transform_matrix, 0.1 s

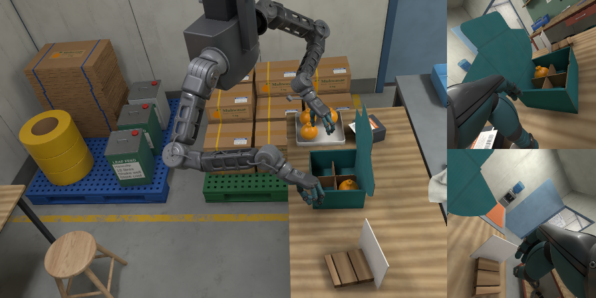R 557 -434 1128, 37 -20 -91, 92 18 34, 14, tips 15 32 124, 24 61 126, 7 61 125, -10 40 66. L 403 43 1013, 18 -8 -98, -91 37 -19, 88, tips 15 4 125, 24 -98 126, 6 -99 125, -10 -40 66. Base. Camera 860 -1213 2227, -46 55 -69, 85 51 -15
right matrix: -0.092 0.925 0.370 0.557 0.964 0.175 -0.199 -0.434 -0.249 0.338 -0.908 1.128; gripper: 0.014; thumb: 0.015 0.032 0.124; index: 0.024 0.061 0.126; middle: 0.007 0.061 0.125; ring: -0.010 0.040 0.066
left matrix: -0.374 -0.911 0.175 0.403 -0.927 0.366 -0.076 0.043 0.005 -0.191 -0.982 1.013; gripper: 0.088; thumb: 0.015 0.004 0.125; index: 0.024 -0.098 0.126; middle: 0.006 -0.099 0.125; ring: -0.010 -0.040 0.066
base: 0.000 0.000 0.000

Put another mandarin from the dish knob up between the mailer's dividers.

right matrix: -0.091 0.925 0.369 0.557 0.964 0.175 -0.200 -0.434 -0.249 0.338 -0.908 1.128; index: 0.024 0.062 0.126; ring: -0.010 0.040 0.065
left matrix: -0.365 -0.915 0.175 0.365 -0.931 0.358 -0.072 0.080 0.003 -0.189 -0.982 1.003
